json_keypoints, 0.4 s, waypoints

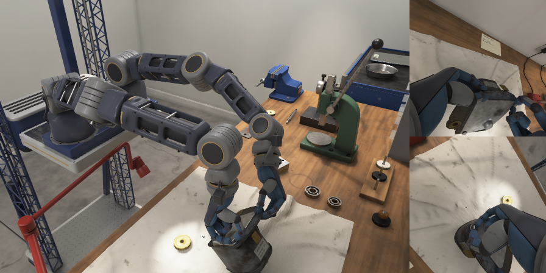R 915 -261 147, 71 1 -71, -69 -20 -69, 5, tips 14 27 90, 15 51 91, 5 38 54, -8 34 49. L 926 -161 154, -6 -96 -28, -74 -14 66, 0, tips 13 -34 104, 20 -45 104, 4 -45 105, -10 -45 102. Camera 1123 -674 704, -48 70 -54, 83 56 -1
{"right": {"points": [830.8, -261.9, 232.5, 924.1, -258.3, 156.1, 906.9, -263.1, 138.8], "thumb": [14.2, 27.0, 89.9], "index": [15.2, 51.5, 91.2], "middle": [5.5, 37.5, 54.0], "ring": [-8.0, 33.5, 48.9]}, "left": {"points": [933.0, -45.8, 187.0, 918.4, -162.3, 160.5, 933.1, -159.4, 147.2], "thumb": [12.7, -33.7, 104.5], "index": [20.3, -45.0, 104.5], "middle": [3.6, -45.1, 104.6], "ring": [-10.4, -45.1, 102.2]}}

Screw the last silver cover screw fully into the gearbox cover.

{"right": {"points": [830.1, -264.3, 232.5, 918.5, -252.5, 151.3, 910.3, -274.2, 142.9], "thumb": [14.2, 26.0, 89.9], "index": [14.2, 52.4, 91.2], "middle": [5.5, 36.5, 57.0], "ring": [-8.0, 33.5, 50.9]}, "left": {"points": [931.2, -49.2, 181.5, 916.8, -165.4, 153.3, 931.5, -162.3, 140.0], "thumb": [12.7, -70.7, 81.5], "index": [15.7, -28.3, 95.4], "middle": [4.3, -35.5, 99.4], "ring": [-9.3, -38.1, 99.2]}}
